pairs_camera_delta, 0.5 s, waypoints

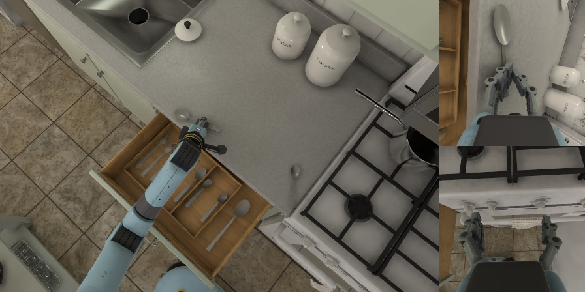R 369 449 842, 47 -30 83, 75 63 -19, 104. L -55 -86 1051, 17 -50 85, 35 -78 -52, 0. Camera 1889, 0 -29 -96

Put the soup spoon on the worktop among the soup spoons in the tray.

R: position x=+0 y=-1 z=+0 | L: position x=+19 y=+18 z=-13 rotation rx=-2.7 ry=-0.9 rz=+0.8 grip=+18
